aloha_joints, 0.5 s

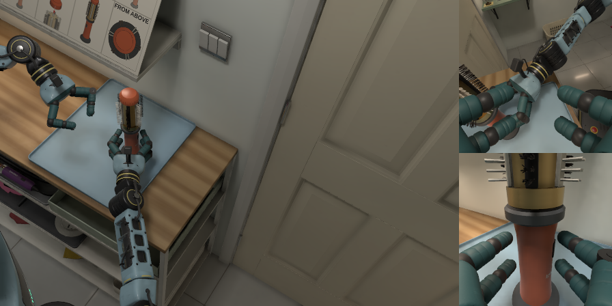R joints 51 -5 -76 73 -5 -14 143, 505 295 87, 48 87 -10, 88 -48 1, 48, tips 18 -32 130, 19 32 131, -19 31 130, -19 -31 131. L joints 98 106 -86 118 -36 70 -165, 384 296 220, 29 -81 -51, -96 -22 -18, 39, tips 19 28 112, 19 -28 112, -19 -28 112, -19 28 112. Torso joints 589. Base. Camera 178 -460 1213, 40 42 -81, 84 -53 13
[1.717, 1.849, -1.506, 2.058, -0.622, 1.222, -2.876, 0.35, 0.019, 0.028, 0.112, 0.019, -0.028, 0.112, -0.019, -0.028, 0.112, -0.019, 0.028, 0.112, 0.895, -0.094, -1.329, 1.272, -0.080, -0.243, 2.488, 0.43, 0.018, -0.032, 0.130, 0.019, 0.032, 0.131, -0.019, 0.031, 0.130, -0.019, -0.031, 0.131, 0.589, 0.000, 0.000, 0.000]

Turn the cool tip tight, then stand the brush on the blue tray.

[1.717, 1.848, -1.507, 2.057, -0.620, 1.221, -2.878, 0.35, 0.019, 0.028, 0.113, 0.019, -0.028, 0.112, -0.019, -0.028, 0.112, -0.019, 0.029, 0.112, 0.884, -0.056, -1.331, 1.333, -0.078, -0.265, 2.484, 0.57, 0.018, -0.040, 0.131, 0.019, 0.041, 0.131, -0.019, 0.041, 0.130, -0.019, -0.040, 0.131, 0.589, 0.000, 0.000, 0.000]
